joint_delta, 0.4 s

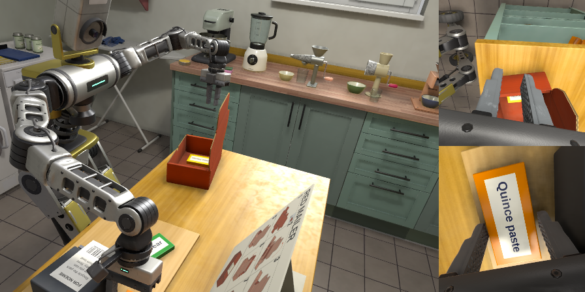R joints 91 51 -106 43 -92 79 -93, 530 -556 27, 0 -24 -97, -100 7 -1, 61. L joints 124 58 -113 98 -66 89 -67, 439 273 181, 0 -14 -99, 97 -26 4, 24. Torso joints 379. Base. Camera 773 -940 648, -20 86 -47, 96 28 10

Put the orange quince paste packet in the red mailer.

R497499500499501498500497 B500500500
